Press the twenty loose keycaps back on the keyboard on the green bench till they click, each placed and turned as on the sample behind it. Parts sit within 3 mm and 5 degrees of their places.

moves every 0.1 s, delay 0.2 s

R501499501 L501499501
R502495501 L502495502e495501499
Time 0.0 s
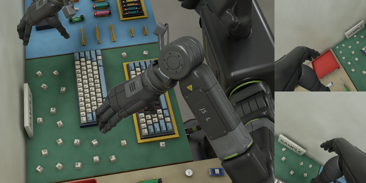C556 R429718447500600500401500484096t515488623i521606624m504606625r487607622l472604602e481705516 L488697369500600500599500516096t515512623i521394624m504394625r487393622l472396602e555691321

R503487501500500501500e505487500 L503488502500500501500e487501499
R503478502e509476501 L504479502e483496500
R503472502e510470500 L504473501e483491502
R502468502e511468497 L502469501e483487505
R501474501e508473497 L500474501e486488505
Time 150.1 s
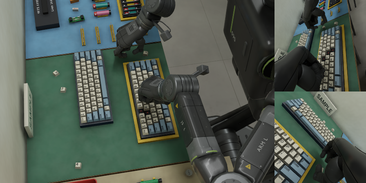C556 R485768477499600504406500465009t518530607i518564608m506543574r490540566l479539560e518697562 L508762426500600499563499422000t521456580i518452625m506456574r490460566l477461560e536715331

R498504503
hold
hold
L501499501
R501501500 L501502501
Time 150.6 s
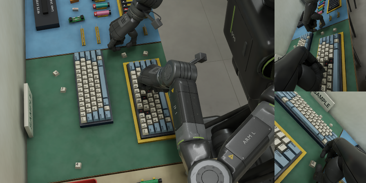C556 R482771482500600500407500463009t517530607i518564608m506543574r490540566l479539560e522700565 L508762431500600500563500422000t521456580i518452625m506456574r490460566l477461560e533716333

R501508499 L501510500
R501515499 L501517499
R501518499500499500500 L501516498
R500516500 L501514499
R501512500 L501513499
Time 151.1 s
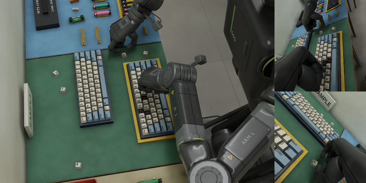C556 R482775482500600500407500463009t517530607i518564608m506543574r490540566l479539560e521702565 L508766431500600500563500422000t521456580i518452625m506456574r490460566l477461560e534719334

R501507500t500505500i501495500 L501513500
R501504499 L502515499
Ri501495500 L503517498i499497501
R500500499t500500499i500499499 L503517497
Rt500499499m500501499r500500499l500500499 L504514497
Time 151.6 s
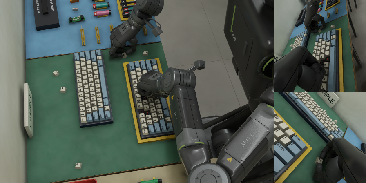C556 R482780482500600500408500462004t517533607i518561608m506543574r490540566l479539560e520704564 L507769432498600501563502422000t521456580i518457623m506456574r490460566l477461560e534722334

L504506496
Rt500500499i500498500m500500498r500500498l500501498 L504497496i498493502
Rm500500499 L503488497i498493502
R500497499i500499500 L501481496i499494502
R501497500 L502480489i499497501
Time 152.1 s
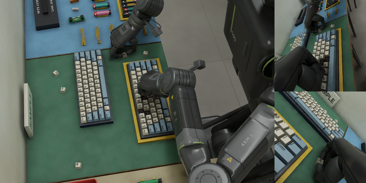C556 R482781482500600500407500462005t517532606i518560608m506543573r490540565l479539558e520704564 L508769431500600500563500422000t521456580i517453624m506456574r490460566l477461560e534721334

R501494500t500501500i500499499 L503484475i500499500e521484479
R501489500 L504490453i500502499e545484463
R502482495 L505495435
R506474486500502500500 L507498426i500502500
R510471471500503500500e479484479 L507499426i500501500
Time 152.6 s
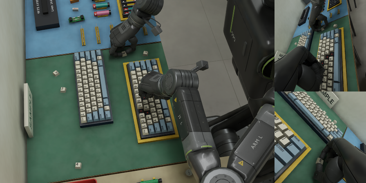C556 R482778482500600500407500462005t517532607i518560608m506544572r490540564l479540558e521702565 L509762418500600500563500422000t521456580i517451624m506456574r490460566l477461560e550714320

R516475450500505500500e459483454 L506499427
R521483433500507500500e445486427 L504499435
R524491424500508500500e445492409 L503500454e540495495
R525498424501508500500e456500400 L502501474
R525498424500508500500e470502400 L500498490
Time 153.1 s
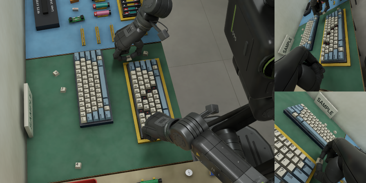C556 R489767460500600500405500470005t517532607i518560608m506544572r490540564l479540558e500696538 L511761383500600500563500422000t521456580i517452624m506456574r490460566l477461560e583710310

R525502428500507500500e483507405
R523503434499506500500e495508414
R519505449499505500500
R511506472 L501498501
R504505491
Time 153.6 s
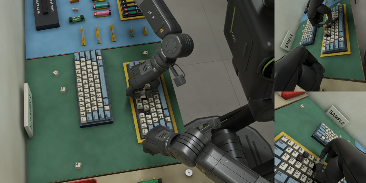C556 R500767423500600500402500482005t517532607i518560608m506544572r490540564l479540558e492699494 L511762378500600500563500422000t521456580i517452624m506456574r490460566l477461560e584709310

hold
R500500501500500500500 L500499502
hold
hold
hold
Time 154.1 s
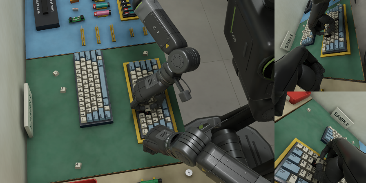C556 R501769418500600500401500484005t517532607i518560608m506544572r490540564l479540558e492700491 L511761378500600500563500422000t521456580i517452624m506456574r490460566l477461560e584709310

hold
R500499503
L500499502
R500499502
hold
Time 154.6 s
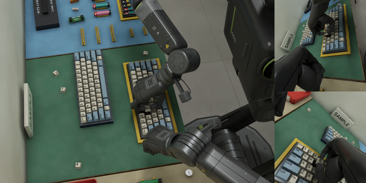C556 R501769418500600500401500484005t517532607i518560608m506544572r490540564l479540558e492700491 L511761378500600500563500422000t521456580i517452624m506456574r490460566l477461560e584709310

hold
R500504501
R501509501500499500500
R501511501500498500500
R500508501
R500504501
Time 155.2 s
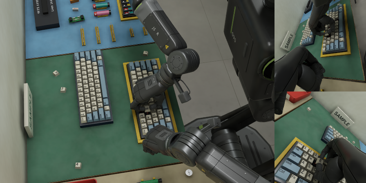C556 R501771419500600501401500483005t517532607i518560608m506544572r490540564l479540558e492702491 L511761378500600500563500422000t521456580i517452624m506456574r490460566l477461560e584709310

R500502501
hold
R501500501t500499500i500501500
Rt500498500i500502500
R501499501t500497500i500503500
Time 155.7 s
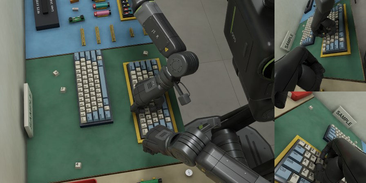C556 R501773419500600500402500482005t517532607i518560608m506544572r490540564l479540558e492703491 L511761378500600500563500422000t521456580i517452624m506456574r490460566l477461560e584709310

R500497501t500497500i499503500
R500494501t500499500
R499491502t500501500m500500501r500500501l500500501
R496488504499502500500i500501500
R482487511499507500500m500500502e500490511
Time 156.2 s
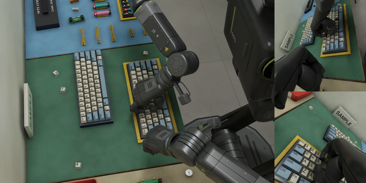C556 R501772419500600500402500482009t517529606i518563608m506544572r490540564l479540558e492702492 L511761378500600500563500422000t521456580i517452624m506456574r490460566l477461560e584709310

R465487520500513500500r500500501l500499501
R449490529500519500500
R440493534500522500500 L500499503
R436496537500524500500e500498528 L498499510
R436498536500524500500e501497521 L494499521
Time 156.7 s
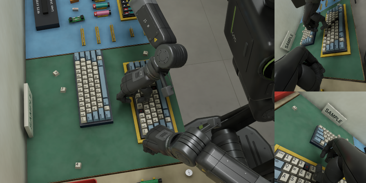C556 R486767427500600500400500503009t518530606i518564608m506543574r490540566l479539559e491699503 L511761378500600500563500422000t521456580i517452624m506456574r490460566l477461560e584709310

R437499536500523501500 L488499542
R436498536500523501500 L483499561
R435499537500524501500 L481499572e423508523
R435500537500524500500 L481499570e425506530
R438502536500523500500 L486499553e445504527
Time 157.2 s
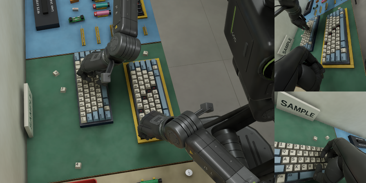C556 R453766446500600500410500543009t518530606i518564608m506543574r490540566l478539559e492700512 L506761397500600500563500422000t521456580i517452624m506456574r490460566l477461560e560712315

R444504532500522501500 L493499533
R459507523501516502500 L498498515
R476512513501509501500
R490508506500504501500 L501499500
hold
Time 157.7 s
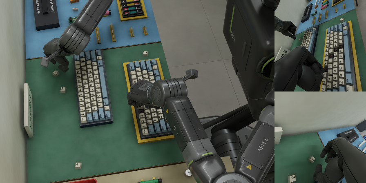C556 R426769462501600500430500572009t518530606i518564608m506543574r490540566l478539559e491706506 L501761417500600499563500422000t521456580i517452624m506456574r490460566l477461560e543713324

hold
R501499500
hold
hold
hold
R502499499 L501499500
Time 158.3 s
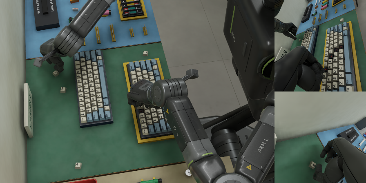C556 R424771463500600500432500573009t518530606i518564608m506543574r490540566l478539559e491706505 L501761417500600500563500422000t521456580i517452624m506456574r490460566l477461560e544713324

hold
hold
hold
R501506501 L501508500
R501514501 L501516500
R501519501 L501518500
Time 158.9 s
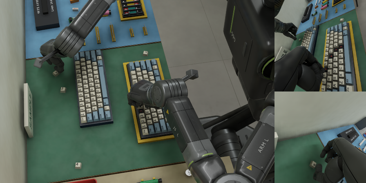C556 R424772463500600500432500573009t518530606i518564608m506543574r490540566l478539559e491707505 L501762417500600500563500422000t521456580i517452624m506456574r490460566l477461560e544714324

R501517500 L501514501
R501513500e500505495 L501512501
R501509501t500503500i500497500 L501513501
R501504501t500505500i500495500 L501514500
L502518499i499497501
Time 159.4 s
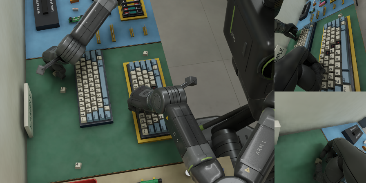C556 R424780462500600500432500573008t518531606i518564608m506543574r490540566l478539559e491711503 L501769417499600500563501422000t521456580i518455624m506456574r490460566l477461560e544718324

R500500500i501495500
Rt500498499i500499499 L504515498i499494502
Rm500500499r500500499l500500499 L505508497
Rm500500498 L505499497i499493503
Rt500501500i500499500 L503490498i498491503
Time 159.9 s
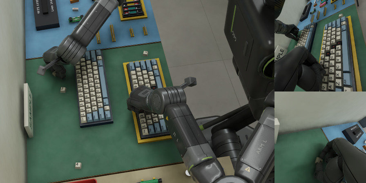C556 R425780463500600500432500573005t517532606i518560608m506543574r490540566l478539559e491711503 L500770417499600501563501422000t521456580i518457623m506456574r490460566l477461560e544718325

R501497501r500500499 L502483498
R501496501l501501499 L505479492i500498501
R501495501 L509482481i500503499
R501490501 L516488461
R502484500 L520493446e562488471
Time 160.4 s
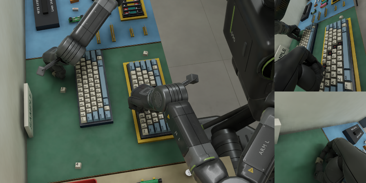C556 R424780463500600500432500573005t517532607i518560608m506544572r490540564l479540558e491711503 L502763413500600500563500422000t521456580i517450625m506456574r490460566l477461560e548714322

R505476500500496500500 L519497451i500501500e557490478
R510472498500489500500 L513498469e537494488
R517473498500475500500 L506499487
R526481496500463500500e506481544
R532488494500454500500e509484547 L500499501
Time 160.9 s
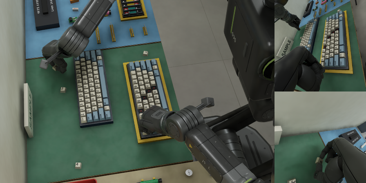C556 R428769461500600500421500561005t517532607i518560608m506544572r490540564l479540558e491704511 L509761393500600500563500422000t521456580i517452624m506456574r490460566l477461560e570711312

R536495493500451499500e512491547
R537500492500450499500e513497543
R536500492500450500500e514498539
R535500492499450500500e514500534
R535499493499451499500e514499530
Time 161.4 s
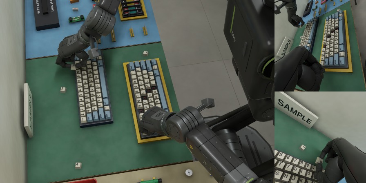C556 R445766457500600501402500482005t517532607i518560608m506543572r490540564l479540558e498699534 L509761393500600500563500422000t521456580i517453624m506456574r490460566l477461560e570710312

R534499493499452499500e511499521
R533500493500454500500e508499515
R532500493500455500500
R531499493499456499500
R530499493499456499500
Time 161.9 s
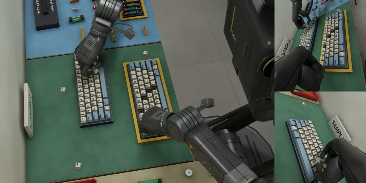C556 R462767453499600501447501415005t517532607i518560608m506543572r490540564l479540558e503699544 L509761393500600500563500422000t521456580i517453624m506456574r490460566l477461560e570711312

R533500493500453499500
R535500492500451499500
R536499491500449499500e490516482
R535500491500450499500e488511475
R535499491500450500500e487509470
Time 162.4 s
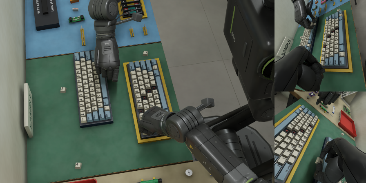C556 R479766449500600501526501404005t517532607i518560608m506543572r490540564l479540558e501707541 L509761393500600500563500422000t521456580i517453624m506456574r490460566l477461560e570711312

R536500492500449500500e487508467
R535500493500451499500e487505463
R535499492500451499500e488503459
R535499492500451500500e490501458
R533500493500454500500e492501458
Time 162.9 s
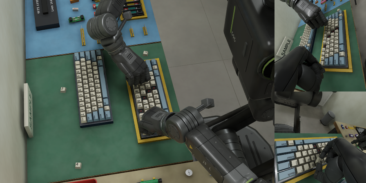C556 R496766444500600500591500458005t517532607i518560608m506543572r490540564l479540558e494710524 L509761393500600500563500422000t521456580i517453624m506456574r490460566l477461560e570710312

R528503495500461500500e495502464
R519505496500473500500e497503474
R510506499500486500500
R504505501
hold
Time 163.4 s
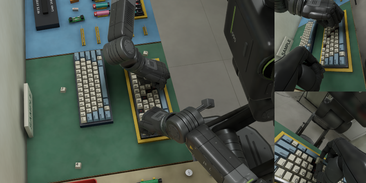C556 R508768441500600500599500515005t517532607i518560608m506543572r490540564l479540558e491711509 L509762393500600500563500422000t521456580i517453624m506456574r490460566l477461560e570711312

hold
R501499501500500500500
hold
R500500501
R500504501
R501509501
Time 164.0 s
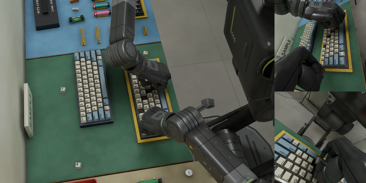C556 R508769441500600500599500516005t517532607i518560608m506543572r490540564l479540558e491712508 L509761393500600500563500422000t521456580i517453624m506456574r490460566l477461560e570711312

R502510500
R501508500
R500504501i500498499
Ri500499499
R501500501t500500499i500499500
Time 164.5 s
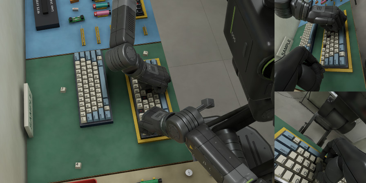C556 R508773441500600500599500516005t517532607i518560608m506543572r490540564l479540558e491714508 L509761393500600500563500422000t521456580i517453624m506456574r490460566l477461560e570711312

R501500501t500499500i500501500
Rt500498500i500502500
R501499501t500498500i500503500
R501497501t500497500i499504500
R501494501t500499500i499502500 L500499502
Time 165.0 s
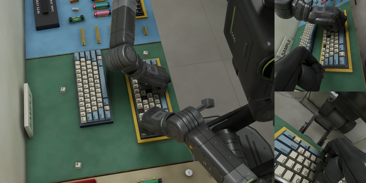C556 R508773441500600500599500516007t517530606i518561608m506543572r490540564l479540558e491714508 L509761393500600500563500422000t521456580i517453624m506456574r490460566l477461560e570711312

R500491502i500501500m500500501r500500501l500500501 L500499508
R500488506t500501500 L500499518
R497487523498504500500t500501500m500500502e502492527 L499499536
R494488541495509500500r500500501l500499501e508493554 L497499554
R490490560493514499500e517495575 L496499567
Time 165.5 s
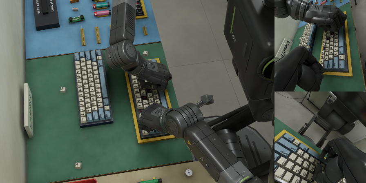C556 R508769444500600499599500514009t517530607i518564608m506543573r490540565l479540559e492712512 L509761400500600500563500422000t521456580i517453624m506456574r490460566l477461560e563712314

R490493569492516499500e529498584 L496498571
R490498572492517500500e539500584 L497499569
R491503567492516500500e545502574 L498498563
R494510550495511500500e536504550 L499500545
R497512530497507500500 L500499526
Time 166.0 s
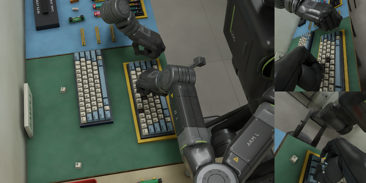C556 R503767476498599486599500487009t517530607i518564608m506543574r490540566l479539559e508711552 L507761433500600499563499422000t521456580i517453624m506456574r490460566l477461560e531715336

R499510511 L500500509
R500503502
hold
hold
hold
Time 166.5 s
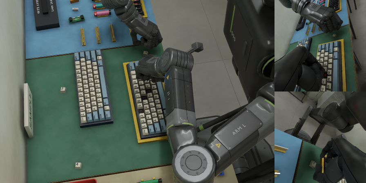C556 R502771484497598483598500481009t517530607i518564608m506543574r490540566l479539559e514712559 L507762440500600500563500422000t521456580i517453624m506456574r490460566l477461560e525716342

R500506499 L501507500
R500514497 L501515500
R501518495 L501518499
R501517495 L501515499
R501513497500500501500 L501513499
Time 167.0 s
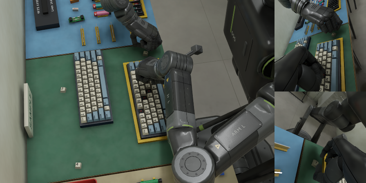C556 R502776483497599483598500481009t517530607i518564608m506543574r490540566l479539559e514715558 L507766441500600500563500422000t521456580i517453624m506456574r490460566l477461560e526719342

R501508498t500503500i500497500 L502513499
R501504499t500505500i500495500 L503514499
R500502499 L503517498
Ri500495500 L504517498i500497501
Rt500498499i500499499 L504515497i499497501
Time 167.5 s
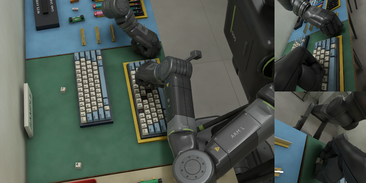C556 R502780482496598483598500481004t517533607i518561608m506543574r490540566l479539559e513717557 L506769441498600501563502422000t521456580i518456623m506456574r490460566l477461560e527722342

Rm500500499r500500499l500500499 L504508497
Rm500500498 L504499497
Rt500501500i500499500 L504491498i499496502
R501497499r500501499 L503483497i499495501e499487497
Rl500501499 L503479491i500497501e504484490
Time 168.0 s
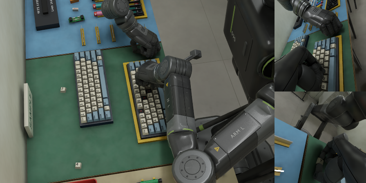C556 R501781482497598483598500481005t517531606i518560607m507543573r491540565l479539559e513717557 L506769441500600500563500422000t521456580i517454624m506456574r490460566l477461560e526721342

R502495500 L503481479i500499500e513484482
R501491500i500498499 L505488458i500502500e533488463
R501484498500501500500 L507494438e555489449
R501476495500505500500 L508497426e572490445
R502471491500512500500 L509498424e579490453
